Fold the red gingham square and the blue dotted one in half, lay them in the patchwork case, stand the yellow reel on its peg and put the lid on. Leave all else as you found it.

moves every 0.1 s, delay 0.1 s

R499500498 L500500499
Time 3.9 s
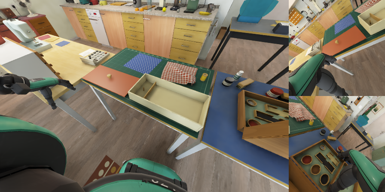C551 R653568275499600500528500596096t515488623i521606624m504606625r487607622l472604602e614568190 L401586320500600501472501404096t515512623i521394624m504394625r487393622l472396602e396583225

R497500500 L503500500
R494500502 L508499501
R489500506 L517498504501499500500
R482500510501500500500 L527497508
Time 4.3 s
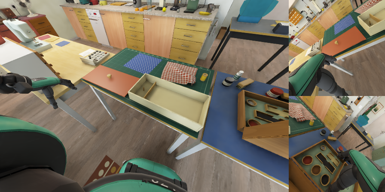C551 R652568276499600500528500596096t515488623i521606624m504606625r487607622l472604602e614568190 L404586321500600501472501404096t515512623i521394624m504394625r487393622l472396602e396583225

R476500514 L536495511501499500500
R472500517501500500500 L543494513501498500500
R470499519501500499500 L546494513501498499500
R470499519 L547494514501498499500
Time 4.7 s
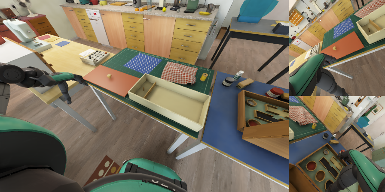C551 R641568283500600501528499596096t515488623i521606624m504606625r487607622l472604602e615568191 L420584326500600502475501403096t515512623i521394624m504394625r487393622l472396602e393582231

R469499518502499500500 L547493514501498499500
R469499518 L548493514502498499500
R469500518502500500500 L548493514502498499500
R470500518 L548493514
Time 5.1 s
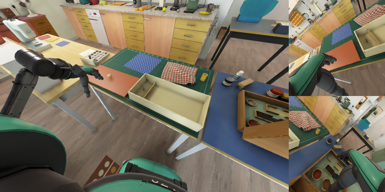C551 R629567291501600502527498596096t515488623i521606624m504606625r487607622l472604602e617565193 L440581333500600503478503403096t515512623i521394624m504394625r487393622l472396602e389577245

R470500518 L547493513501498499500
R470499518502499500500 L545494513501498499500e507477554
R473500515 L541495512501498499500e522497549
R476500512 L538495511e532511543
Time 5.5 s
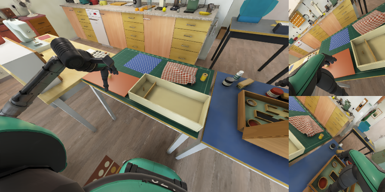C551 R616567300502600504527496596096t515488623i521606624m504606625r487607622l472604602e620559197 L459578339500600503481503402096t515512623i521394624m504394625r487393622l472396602e387566265

R481500509 L532495508501499499500
R487500506 L522496505
R493500502501500500500 L512498502
L504499500501500500500
